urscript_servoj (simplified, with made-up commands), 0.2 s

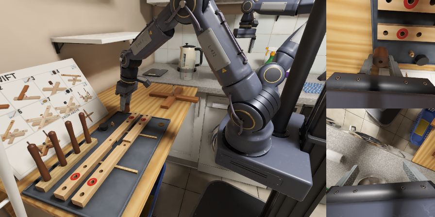R joints -17 -24 -22 106 -29 94 40, 240 -377 257, 0 0 -100, 72 70 0, 110. L joints -13 37 -20 88 -17 43 23, 571 252 63, 24 7 -97, -27 96 0, 36. Torso joints 530. Base. Camera 30 700 401, 52 -72 -46, -81 -58 -1
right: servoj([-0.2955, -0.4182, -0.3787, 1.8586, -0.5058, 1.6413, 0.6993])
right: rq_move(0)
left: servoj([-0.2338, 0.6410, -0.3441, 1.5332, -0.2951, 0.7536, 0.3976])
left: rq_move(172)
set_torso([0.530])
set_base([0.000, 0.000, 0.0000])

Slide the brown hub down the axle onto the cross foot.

left: servoj([-0.3379, 0.6042, -0.3530, 1.5232, -0.3076, 0.8399, 0.4737])
left: rq_move(255)
set_base([0.000, 0.000, -0.0004])
